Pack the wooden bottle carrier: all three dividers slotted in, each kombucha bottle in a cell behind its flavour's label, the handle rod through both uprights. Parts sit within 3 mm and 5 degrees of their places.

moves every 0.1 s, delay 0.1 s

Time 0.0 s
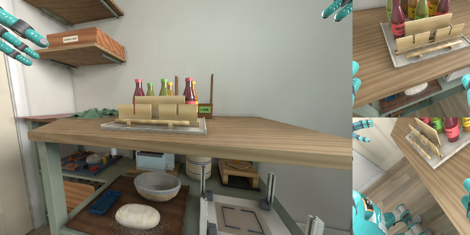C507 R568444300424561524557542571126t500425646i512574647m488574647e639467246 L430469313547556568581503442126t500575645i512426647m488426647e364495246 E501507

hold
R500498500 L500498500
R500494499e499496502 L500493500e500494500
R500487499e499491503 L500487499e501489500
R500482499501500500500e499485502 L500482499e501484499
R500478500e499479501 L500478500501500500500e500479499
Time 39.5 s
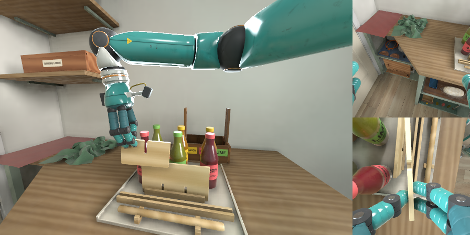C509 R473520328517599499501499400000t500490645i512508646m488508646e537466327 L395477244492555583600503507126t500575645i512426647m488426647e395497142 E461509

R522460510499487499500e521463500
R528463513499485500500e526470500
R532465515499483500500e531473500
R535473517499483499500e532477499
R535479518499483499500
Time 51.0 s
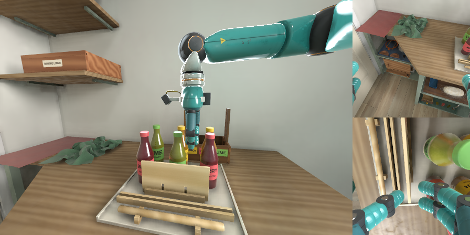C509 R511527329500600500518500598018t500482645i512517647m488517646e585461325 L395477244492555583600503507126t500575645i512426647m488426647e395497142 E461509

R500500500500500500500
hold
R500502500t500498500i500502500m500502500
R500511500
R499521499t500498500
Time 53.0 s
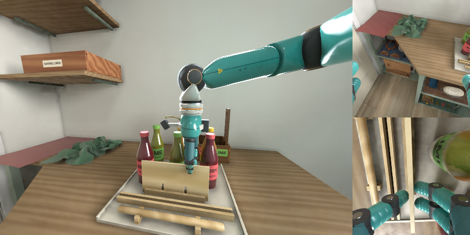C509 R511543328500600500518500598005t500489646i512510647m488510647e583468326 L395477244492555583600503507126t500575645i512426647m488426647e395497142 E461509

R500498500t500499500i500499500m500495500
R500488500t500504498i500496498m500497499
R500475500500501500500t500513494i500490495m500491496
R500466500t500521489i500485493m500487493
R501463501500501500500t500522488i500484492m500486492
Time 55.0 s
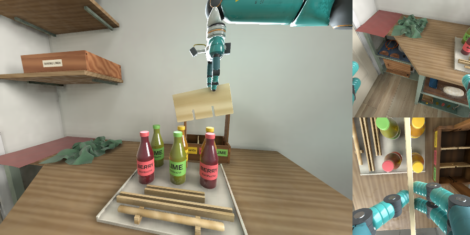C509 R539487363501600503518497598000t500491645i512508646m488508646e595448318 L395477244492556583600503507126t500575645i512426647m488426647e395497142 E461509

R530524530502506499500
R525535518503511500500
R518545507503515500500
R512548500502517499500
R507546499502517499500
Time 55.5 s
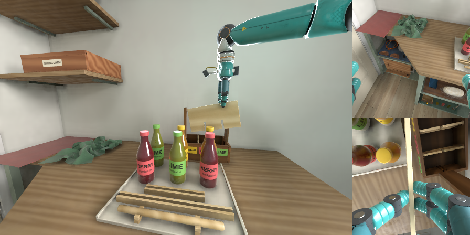C509 R550509369503600506542493591000t500491645i512508646m488508646e602453315 L395477244492555583600503507126t500575645i512426647m488426647e395497142 E461509

R503538510502514500500
R502529523501510500500
R500518531501506500500
R499508535
R499503535
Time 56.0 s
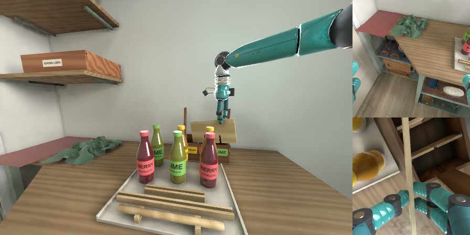C509 R550520382504600507553492584000t500491645i512508646m488508646e596459320 L395477244492555583600503507126t500575645i512426647m488426647e395497142 E461509

R499503533
R500502529
R500501523
R499501512
hold
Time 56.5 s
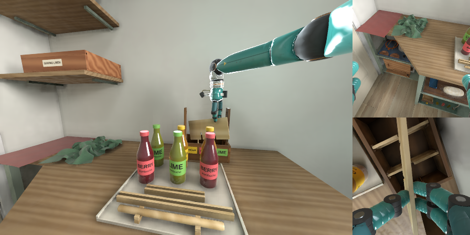C509 R550521395504600507553492584000t500491645i512508647m488509646e584463326 L395477244492555583600503507126t500575645i512426647m488426647e395497142 E461509

hold
hold
R501500501
hold
hold
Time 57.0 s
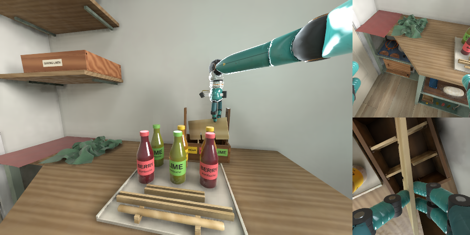C509 R550521395504600507553491584000t500491645i512508647m488509646e584463326 L395477244492555583600503507126t500575645i512426647m488426647e395497142 E461509

hold
R500500500504499502500e509494496
R501500501508498505500
R502499500511497508500
R502502500512495508500
R502501503508490506500
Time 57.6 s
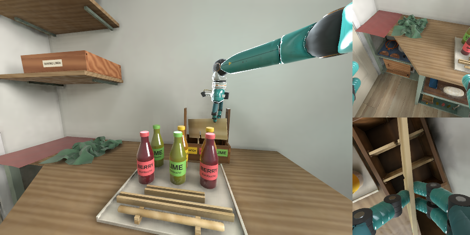C509 R551522396496598520551485585000t500491645i512508647m488509646e595461321 L395477244492555583600503507126t500575645i512426647m488426647e395497142 E461509

R502502505503485503500t500519490m500483492
R502503506500484501500
R502502506500485500500
R502504504500489500500
R501504502500494500500
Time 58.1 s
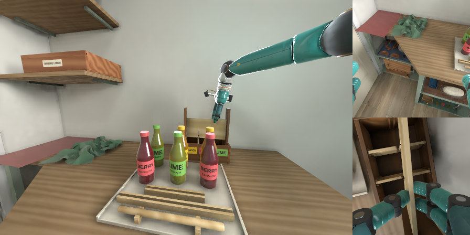C509 R552523398487597522528482594000t500491645i512508647m488509646e596462321 L395477244492555583600503507126t500575645i512426647m488426647e395497142 E461509

R500503501500497500500
hold
hold
hold
hold
R500500500498499501500
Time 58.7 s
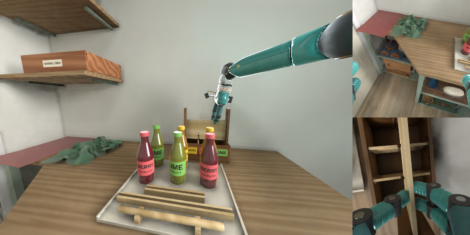C509 R552524399486597522525482595000t500491645i512508647m488509646e596463321 L395477244492555583600503507126t500575645i512426647m488426647e395497142 E461509

R500500500497498502500
hold
hold
hold
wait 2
R500502501
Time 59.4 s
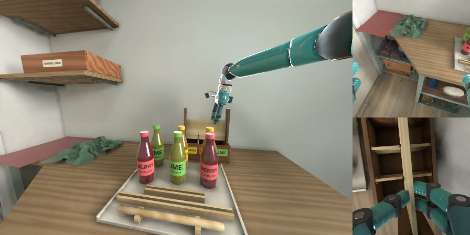C509 R552524399484597519523485596000t500491645i512508647m488509646e595463321 L395477244492555583600503507126t500575645i512426647m488426647e395497142 E461509

R501504501499499500500
R501506500
R500506500
hold
R499503500
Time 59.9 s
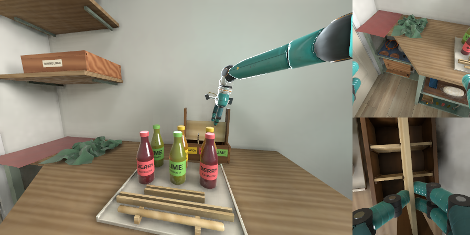C509 R552526399484597518522486596000t500491645i512508647m488509646e594464322 L395477244492555583600503507126t500575645i512426647m488426647e395497142 E461509

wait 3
R499499500
R499496500
R499493500
R500492500
hold
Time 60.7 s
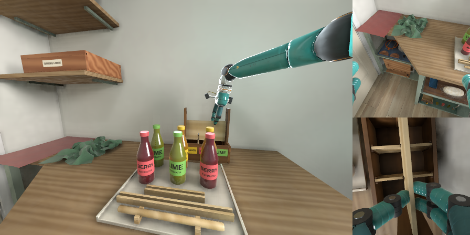C509 R552524399484597518522486596000t500491645i512508647m488509646e594464322 L395477244492555583600503507126t500575645i512426647m488426647e395497142 E461509

hold
hold
hold
hold
R500500500501500501500t500518491m500482491
R500501500
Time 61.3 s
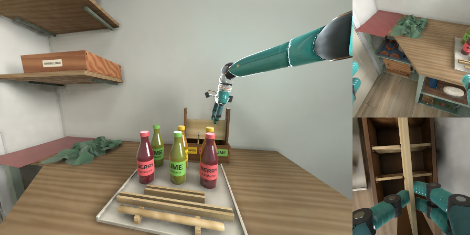C509 R552524399484597519522485596000t500491645i512508647m488509646e595464322 L395477244492555583600503507126t500575645i512426647m488426647e395497142 E461509

R500501500
hold
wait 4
R500501500499499500500
hold
hold
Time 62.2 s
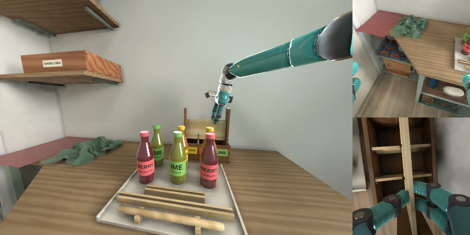C509 R552524399483597518522486597000t500491645i512508647m488508646e594464322 L395477244492555583600503507126t500575645i512426647m488426647e395497142 E461509

hold
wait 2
R501502500
R501504500500500501500
R500506500
R500505500
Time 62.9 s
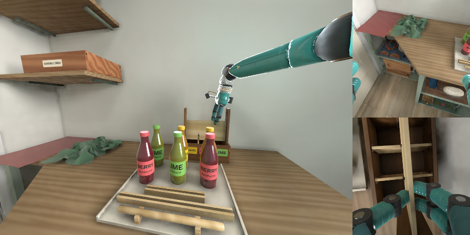C509 R552525399483597518522486597000t500491645i512508647m488508646e595464322 L395477244492555583600503507126t500575645i512426647m488426647e395497142 E461509

R500503500
R500501500
hold
hold
hold
R499509500
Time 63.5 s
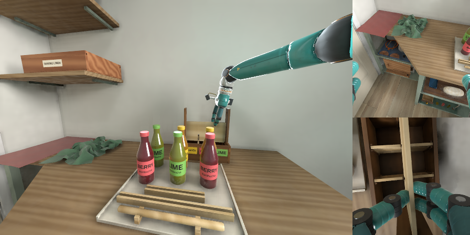C509 R552527399482597518522486597000t500491645i512508647m488508646e595465322 L395477244492555583600503507126t500575645i512426647m488426647e395497142 E461509

R499519499
R500526499
R500527500
R500524500
R499518500
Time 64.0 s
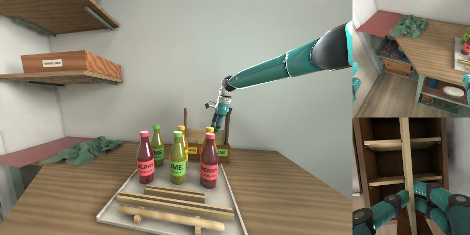C509 R552539399483597518522486597000t500491645i512508647m488508646e594470322 L395477244492555583600503507126t500575645i512426647m488426647e395497142 E461509

R499513500
R500510500
R500509500
hold
Rt500520489m500484493
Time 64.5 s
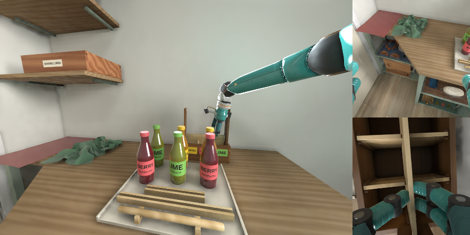C509 R552543399484597518522486597000t500491645i512508647m488508646e593472323 L395477244492555583600503507126t500575645i512426647m488426647e395497142 E461509

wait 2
Rt500510495i500491496m500492496
Rt500499500i500499500m500499500
Rt500498500i500501500m500501500
Rt500497500i500503500m500503500
Rt500497500i500504500m500504500
Rt500494500i500507499m500507499
hold
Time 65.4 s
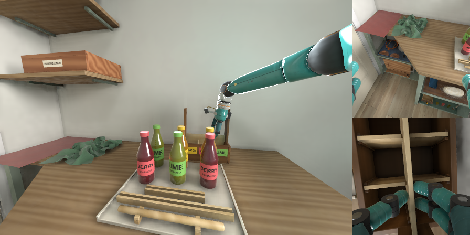C509 R552543399484597518522486597008t500487645i512512647m488512647e593472323 L395477244492555583600503507126t500575645i512426647m488426647e395497142 E461509

Ri500504500m500504500
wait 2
R500501501t500499500
hold
R500494501
R500483500
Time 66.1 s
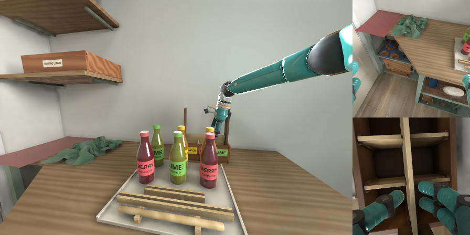C509 R551541399483597517522486597018t500482645i512517647m488517647e593471323 L395477244492555583600503507126t500575645i512426647m488426647e395497142 E461509

R492475498501504503500
R479478492500509505500
R470484488500513507500
R467487487501514507500
R466488487501514507500e500490499
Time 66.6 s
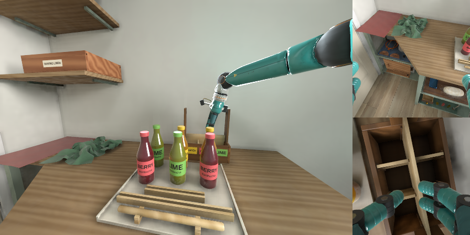C509 R540532395478595522539488591018t500482645i512517647m488517647e595466322 L395477244492555583600503507126t500575645i512426647m488426647e395497142 E461509

R465488486501515507500
R465488486502515507500
R466488486502515507500
R466489486502515507500
R465489487503515507500
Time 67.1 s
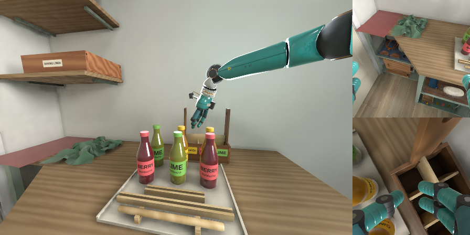C509 R521526387474591532564492576018t500482645i512517647m488517647e594463322 L395477244492555583600503507126t500575645i512426647m488426647e395497142 E461509

R465489486503515507500
R465488486504515507500
R465488486504515506500
R465488486504515506500
R465489486504515506500
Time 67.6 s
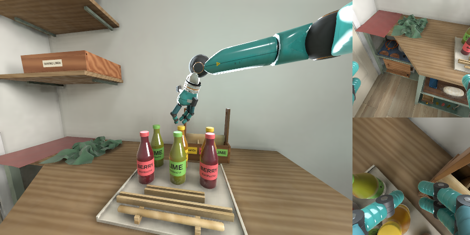C509 R500518380474584547585496553018t500482645i512517647m488517647e586463325 L395477244492555583600503507126t500575645i512426647m488426647e395497142 E461509

R465489486505515505500
R465489486505514505500e469499508
R467490487505514505500e467499506
R472491489505512504500
R479492492504509502500
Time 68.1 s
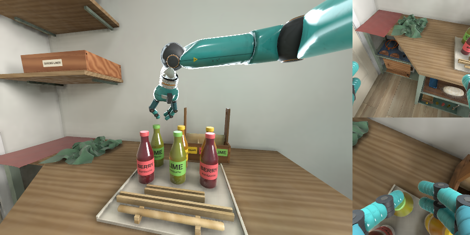C509 R484513374480578560595500532018t500482645i512517647m488517647e570463329 L395477244492555583600503507126t500575645i512426647m488426647e395497142 E461509

R488499495502505501500
R495499498501502501500
hold
hold
hold
hold
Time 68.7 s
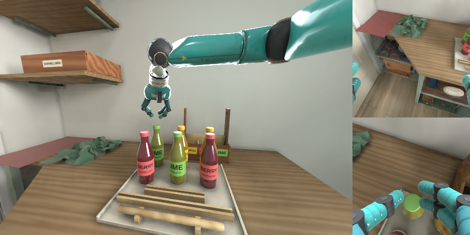C509 R481512372482577562596500528018t500482645i512517647m488517647e565464329 L395477244492555583600503507126t500575645i512426647m488426647e395497142 E461509

hold
R501501500
hold
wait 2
R500511499t500491500i500509500m500509500
R501522498t500484500i500516500m500516500
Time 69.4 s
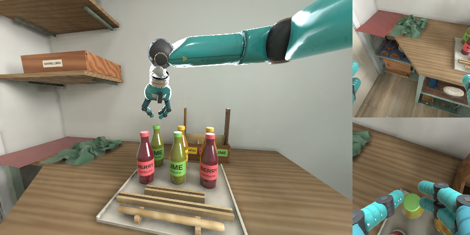C509 R481514372482577562596500527021t500480645i512518647m488518647e566464329 L395477244492555583600503507126t500575645i512426647m488426647e395497142 E461509

R501527498
R500526499t500491500
R500523499
R500519500
R500510500
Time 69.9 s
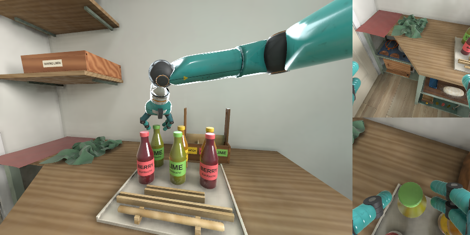C509 R481527372482577562596500528050t500466645i512533647m488533647e565471330 L395477244492555583600503507126t500575645i512426647m488426647e395497142 E461509

hold
hold
R500500500
Rt500504500i500495500m500496500
Rt500512500i500488500m500488500
Ri500487500m500488500
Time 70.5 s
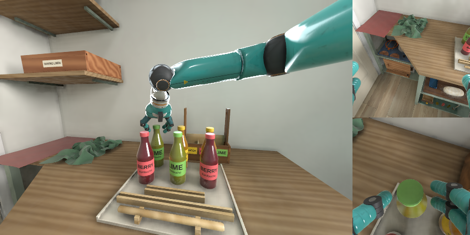C509 R481528372482577562596500528043t500470645i512529647m488530647e565471330 L395477244492555583600503507126t500575645i512426647m488426647e395497142 E461509

Rt500512500i500487500m500488500
Rt500512500i500488500m500488500
Rt500505499i500496499m500496499
Rt500512495i500490496m500492497
Rt500520490i500483492m500487494
R500499500t500521490i500482492m500486494
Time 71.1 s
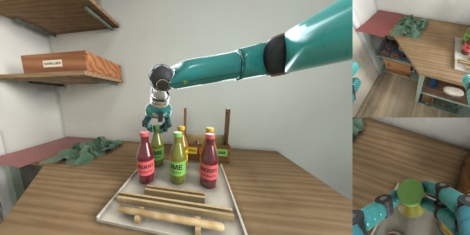C509 R481528372482577562596500528020t500481645i512519647m488517646e565471330 L395477244492555583600503507126t500575645i512426647m488426647e395497142 E461509

R500491500t500523490i500479492m500484494
R500482500
R500474500
R500472499
R500477499500500499500
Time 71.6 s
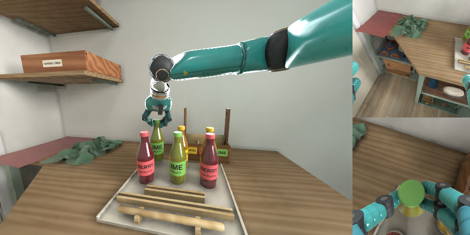C509 R481519372482577562596500528019t500481645i512519647m488516646e566467329 L395477244492555583600503507126t500575645i512426647m488426647e395497142 E461509

R500484499
R500492500
hold
hold
hold
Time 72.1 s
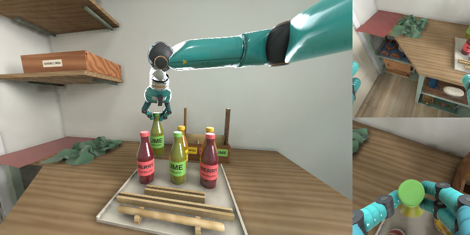C509 R481515372483577562596499528019t500481645i512519647m488516646e566465329 L395477244492555583600503507126t500575645i512426647m488426647e395497142 E461509

B502501500
R500499499 B507506500
B515514499
B522521499
B529526499
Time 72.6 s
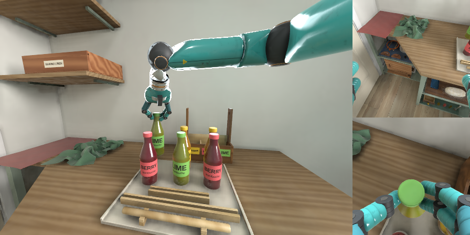C509 R481515372483577562596499528019t500481645i512519647m488516646e567465329 L395477244492555583600503507126t500575645i512426647m488426647e397497141 E461509

B534530499
B536532499
B537533499
B536533499
B534531499
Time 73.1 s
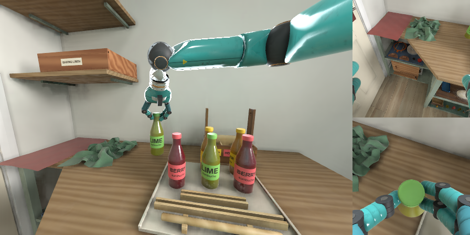C509 R481515372483577562596499528019t500481645i512519647m488516646e566465329 L395477244492555583600503507126t500575645i512426647m488426647e396497142 E461509

Ri500479491m500486495 B530527499
B524521499
B517515499
B509508499
hold
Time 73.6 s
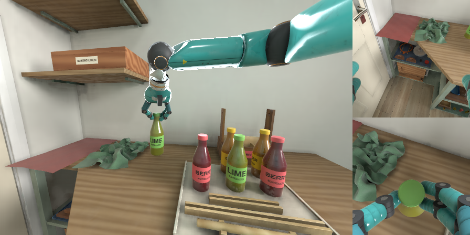C509 R482515372483577562596499527019t500481645i512519647m488516646e566465329 L395477244493556583600503507126t500575645i512426647m488426647e396497141 E462509

hold
hold
hold
hold
hold
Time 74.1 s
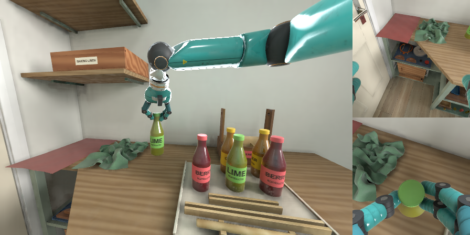C509 R482515372483577562596499528019t500481645i512519647m488516646e566465329 L395477244492555583600503507126t500575645i512426647m488426647e396497142 E461509

hold
hold
R511497500500504500500
R523494501500509500500
R534491502499514500500
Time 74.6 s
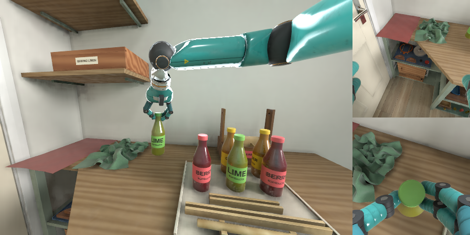C509 R486514372487577563598499521019t500481645i512519647m488516646e568464329 L395477244492555583600503507126t500575645i512426647m488426647e396497142 E461509

R541490503499517500500
R544490503500518500500
R544490503500518500500
R544489503499518500500
R544489503499518500500
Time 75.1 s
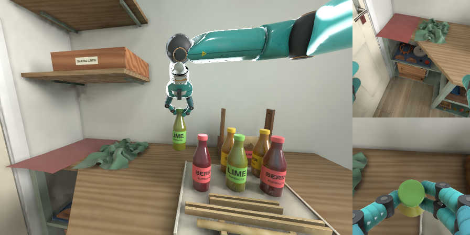C509 R510509373507578562599500489019t500481645i512519647m488516646e580461326 L395477244492555583600503507126t500575645i512426647m488426647e395497142 E461509

R544490503499518500500
R544490503499518500500
R544490503499518500500
R544490504500518500500
R544490504500518500500
